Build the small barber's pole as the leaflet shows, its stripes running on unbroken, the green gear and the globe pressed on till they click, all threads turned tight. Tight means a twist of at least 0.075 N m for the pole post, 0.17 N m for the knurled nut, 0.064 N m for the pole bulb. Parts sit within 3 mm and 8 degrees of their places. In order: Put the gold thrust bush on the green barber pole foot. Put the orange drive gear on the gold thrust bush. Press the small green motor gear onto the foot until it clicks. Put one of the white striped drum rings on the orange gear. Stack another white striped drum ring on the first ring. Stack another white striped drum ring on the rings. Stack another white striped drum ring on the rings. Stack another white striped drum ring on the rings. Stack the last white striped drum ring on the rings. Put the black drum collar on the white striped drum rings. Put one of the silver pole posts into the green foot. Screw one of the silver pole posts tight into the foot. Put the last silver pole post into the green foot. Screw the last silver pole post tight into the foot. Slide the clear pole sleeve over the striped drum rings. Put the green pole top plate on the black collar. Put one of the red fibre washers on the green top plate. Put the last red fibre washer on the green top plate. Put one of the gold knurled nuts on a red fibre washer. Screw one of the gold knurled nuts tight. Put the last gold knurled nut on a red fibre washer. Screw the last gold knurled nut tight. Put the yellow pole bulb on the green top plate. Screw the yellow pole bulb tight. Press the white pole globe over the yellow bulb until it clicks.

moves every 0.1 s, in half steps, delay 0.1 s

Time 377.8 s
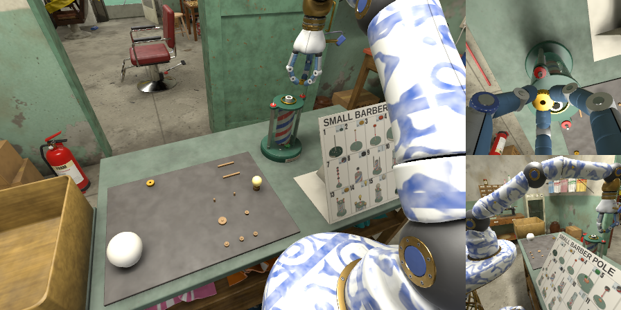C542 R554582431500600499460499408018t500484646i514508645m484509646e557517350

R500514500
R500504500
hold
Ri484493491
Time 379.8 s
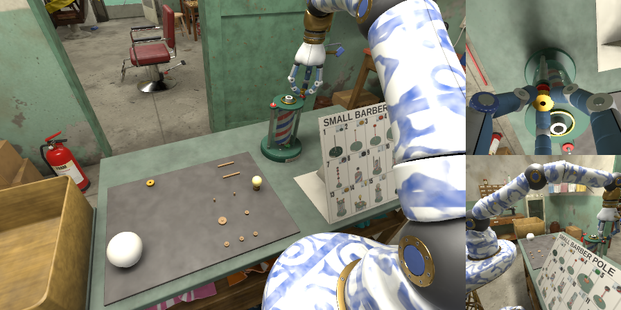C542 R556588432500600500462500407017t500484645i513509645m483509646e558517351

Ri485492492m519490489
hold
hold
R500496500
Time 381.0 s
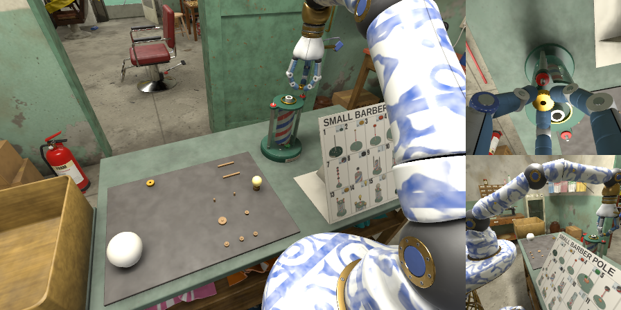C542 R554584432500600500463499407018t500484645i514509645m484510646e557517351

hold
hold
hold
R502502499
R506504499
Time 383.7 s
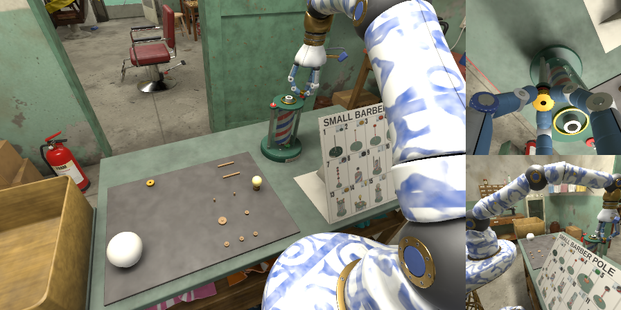C542 R557589432500600500419499442018t500484645i514508645m484510646e557518351

R499500494500618500500t499512495i484493492m520488488
R497500495499618498500
R498500496499618498500
R496500497500616500500t499512494m520489488
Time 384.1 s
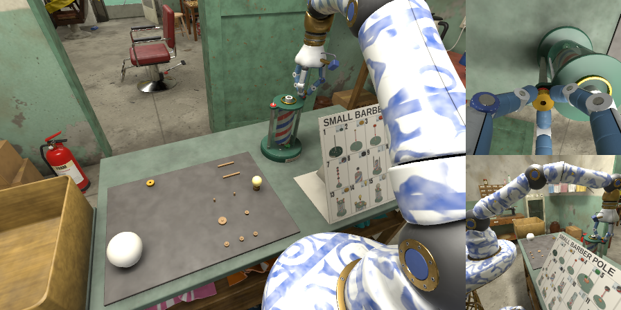C542 R556589431500600500403500526018t500484646i514509646m484510646e553517350

R496500497500616500500
R496500497498618501500
R495500498498618501500
R496498500500618500500
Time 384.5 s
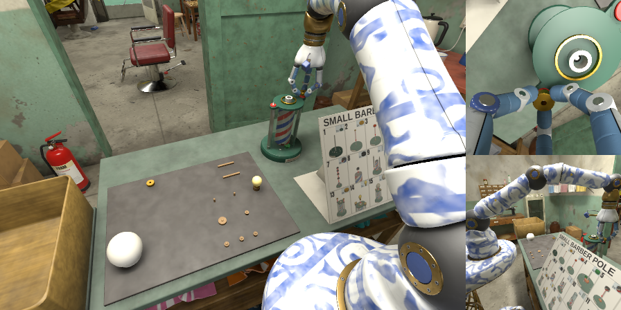C542 R556589431499600500457500591018t500485646i514509646m484511646e550518350

R496498500500618500500
R496500502500618500500
R497500504500618500500
R497498504500618500500
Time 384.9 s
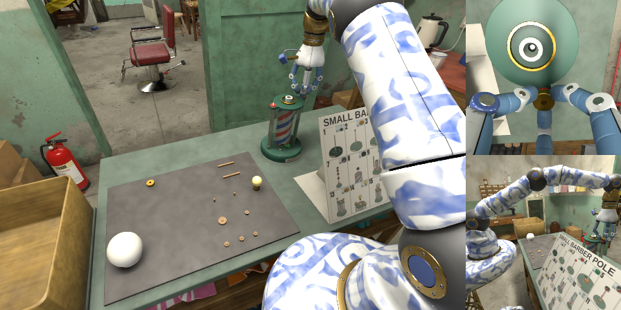C542 R555589432499600500543500590018t500485646i514509646m484511646e547519351

R497498504500618500500e480514506
R500498504500618500500
R500498504500618500500
R500498504502616499500
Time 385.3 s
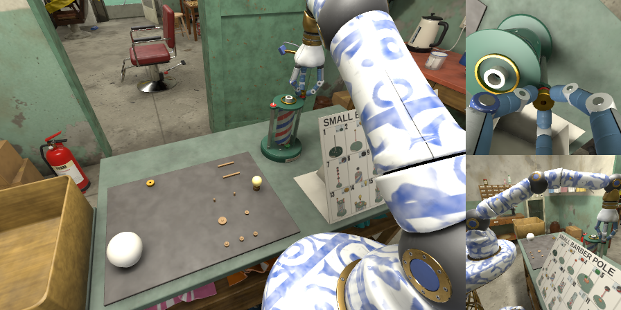C542 R556589432499600500597501524018t500485646i514509646m484510646e544522352

R502498504502618499500
R502498504500618500500
R504498503500618500500
R504498503502616499500t499511495m519487488
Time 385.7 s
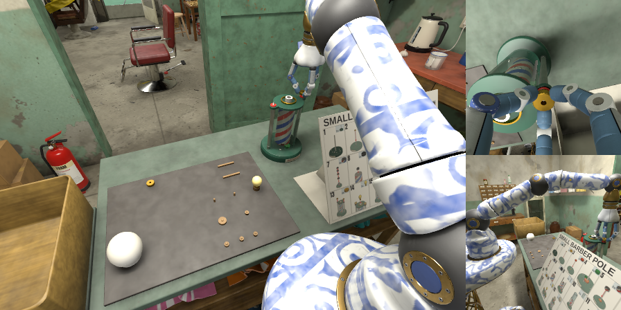C542 R556589433500600500580500441018t500485646i514509646m484511646e542524353

R504498500502618499500
R504498500500618500500
R504498500500610500500
R503496501500570500500t499511494i484493491
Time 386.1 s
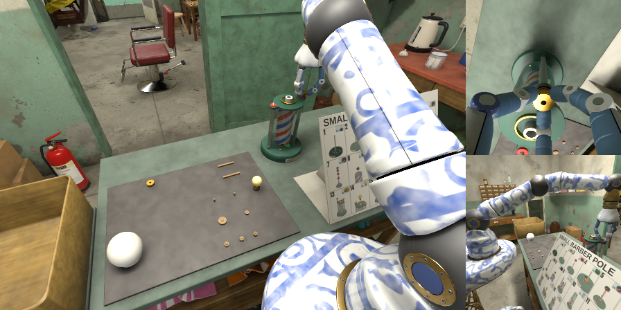C542 R556590432500600500508500400018t500485646i514509646m484510646e540525353

R503498501500526500500
hold
hold
R502498499500496500500t499508496i488494494m515491491
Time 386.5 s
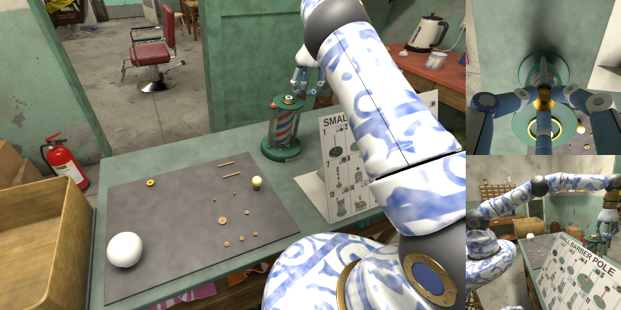C542 R557590432500600500496500400018t500485646i514509646m484510646e540525353

R499496498500492500500t500503499i496498498m505497498
R499496498500490500500t500499500i501500500m500501500
R499498498500480500500i501501500m499501500
R499498498500444500500t500499500i501501500m499501500e496498497
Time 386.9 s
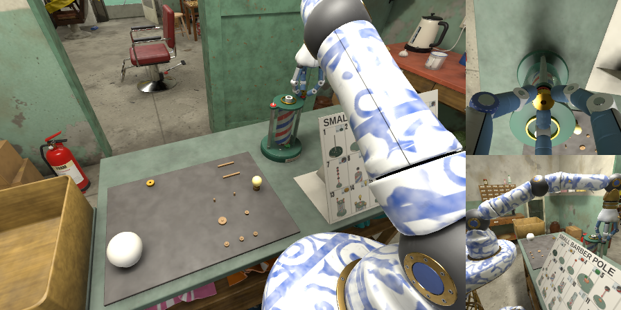C542 R556589432500600500505500400021t500483646i515510646m482511646e540525352

R499500498500406500500t500498500i502501500m498501500
R499500498500388500500t500498500i503501500m498502500
R501500497500384500500t500498499i502501500
R499500498500386500500m500500499
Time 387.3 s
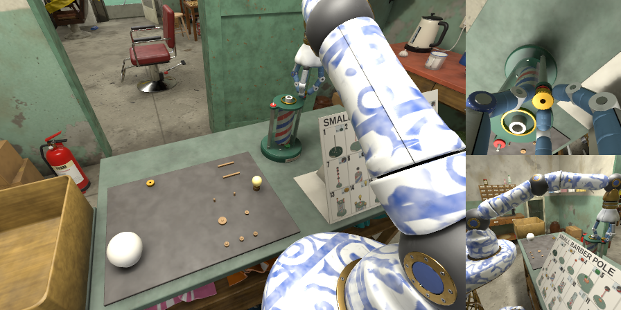C542 R556589432500600500573500431026t500480646i517511646m480512646e541523352

R500500500500386500500m501499500
R500498500500384500500i501501500
R500500500500386500500t500498500i502500500
R499500498500386500500t500498501m499500500
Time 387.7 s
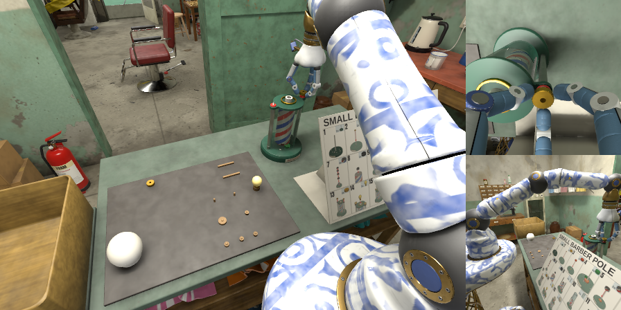C542 R556589432500600500600500510027t500479646i518512646m481512646e543521351

R500500500500386500500t500498501i502500500
R500498500501386502500
R502500499498384501500t500499500e511500499
R502500499500386500500
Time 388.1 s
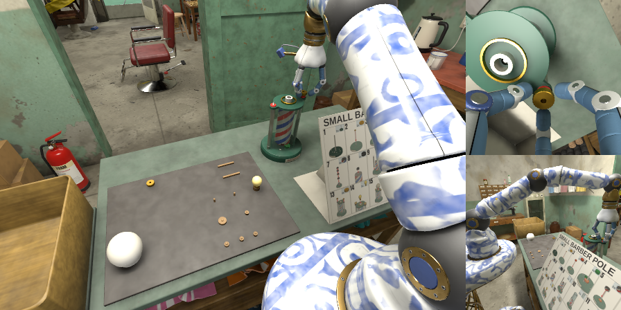C542 R556589432499600500557500582030t500477646i520512646m480512646e546519351

R500500500500386500500
R500500500500386500500
R500500500500384500500
R500500500500386500500
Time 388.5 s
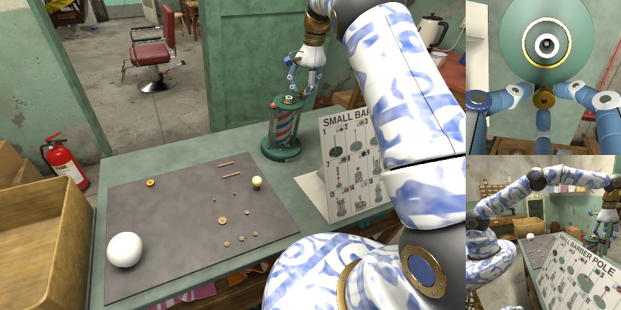C542 R556589432499600500475499597030t500477646i520512646m480512646e549518351

R500500500498388501500
R500500500498386501500
R500500500500386500500
R500500500500386500500
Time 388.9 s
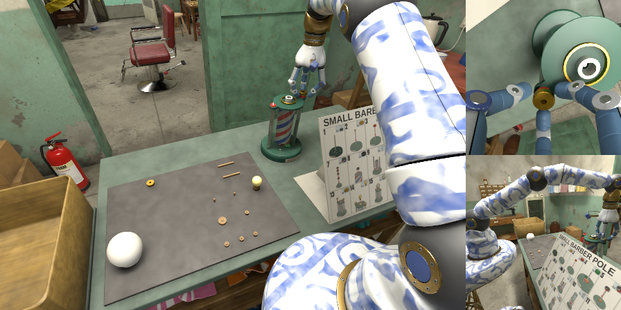C542 R556589432499600500411500545030t500477646i520512646m480512646e553518351

R497500499500386500500
R500500500500388500500
R500498500500384500500
R500500500500384500500
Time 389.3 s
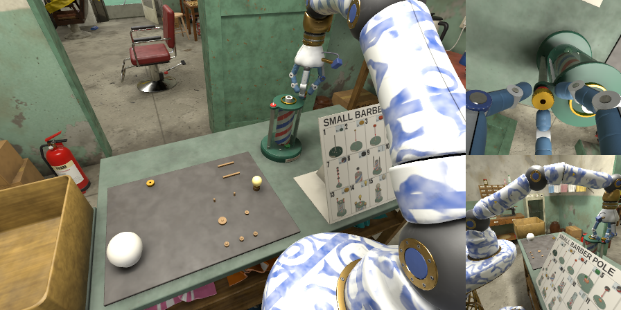C542 R556589432500600500407500463030t500477646i520512646m480512646e556518351

R498500501499386503500
R498500501499388503500e507502501
R500500500500392500500
R499500498500432500500
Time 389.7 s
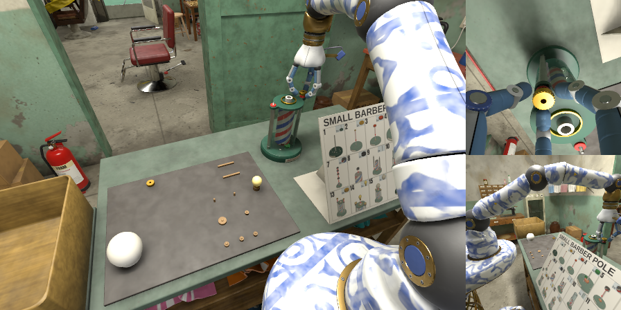C542 R556589432500600499466499406030t500477646i520512646m480512646e558518351

R500498500500476500500
hold
hold
R500500500500506500500t500502500i498499500m502499500
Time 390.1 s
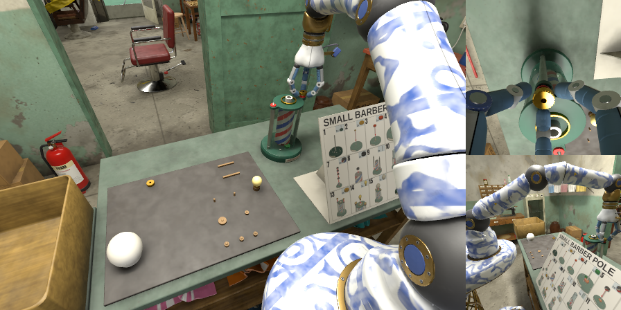C542 R556589432500600499476500403030t500477646i520512646m480512646e558518351

R502500499500516500500t500504500i496498500m503498500
R502500499500532500500t500504500m503498500
R502500499500552500500t500504500i496498500m504498500
R502500499502580499500t500504500i497498500m504498500
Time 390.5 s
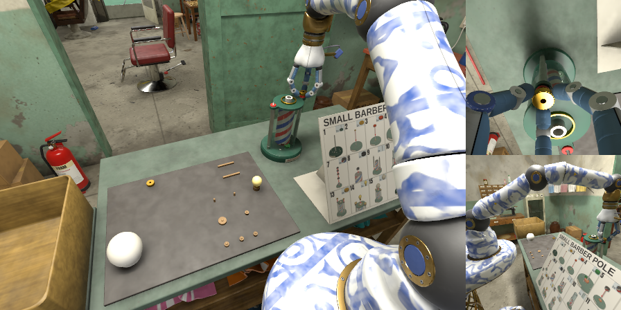C542 R556589432500600499454499411023t500480646i516510646m483510646e558518351

R500500500502604499500t500503499i496497498m504498498
R500498500500616500500t500508496i489493494m510494494
R500498500500620500500t500513493i482491489m517489489
R502498499500618500500t500513493i481492489
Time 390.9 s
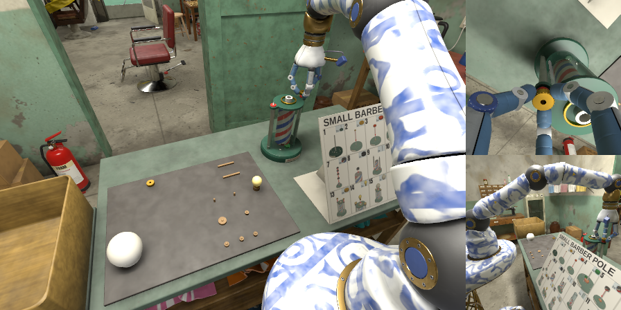C542 R556590432499600500403499474018t500483646i516507646m485510645e555518351

R502498499500620500500t500512494m515489491
R502496499500620500500
R500496500499618498500i482494491
R502496499499616498500
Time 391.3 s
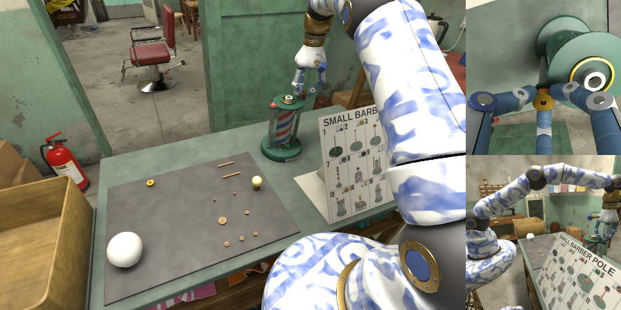C542 R556590432499600500419500559018t500484645i515507645m485510645e552518351

R502496499500618500500
R502496499500620500500
R502496499500620500500
R502496499500620500500
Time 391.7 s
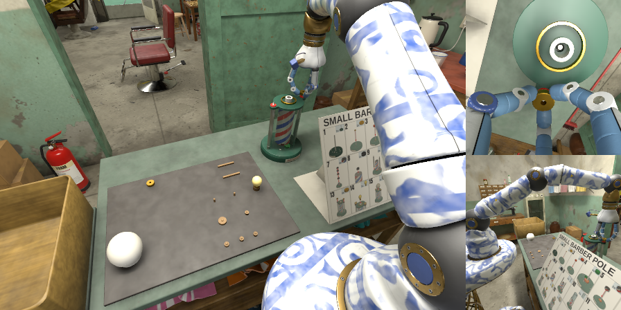C542 R556590432499600500494500600018t500484645i515508646m485510645e549519351

R502496499500620500500i481494490m515488490
R502496499500618500500
R502496499501618497500e478508501
R504496498499620498500
